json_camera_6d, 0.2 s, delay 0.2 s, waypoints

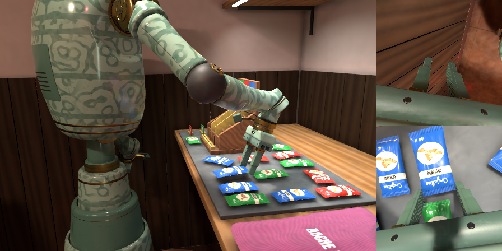R 182 128 920, -34 93 13, -21 -21 96, 53. L -303 227 1434, -23 66 71, -4 73 -68, 26. Base. Camera 1179, -2 -98 -22
{"right": {"position": [0.182, 0.128, 0.920], "rotation": [-0.917, -0.298, -0.263, -0.207, -0.206, 0.956], "gripper": 0.053}, "left": {"position": [-0.303, 0.227, 1.434], "rotation": [0.972, 0.186, 0.144, -0.037, 0.728, -0.684], "gripper": 0.026}, "base": [0.000, 0.000, 0.000]}

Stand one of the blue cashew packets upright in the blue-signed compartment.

{"right": {"position": [0.193, 0.031, 0.978], "rotation": [-0.973, 0.017, -0.230, -0.230, -0.169, 0.958], "gripper": 0.051}, "left": {"position": [-0.303, 0.227, 1.433], "rotation": [0.972, 0.190, 0.135, -0.046, 0.727, -0.685], "gripper": 0.026}, "base": [0.000, 0.000, 0.001]}
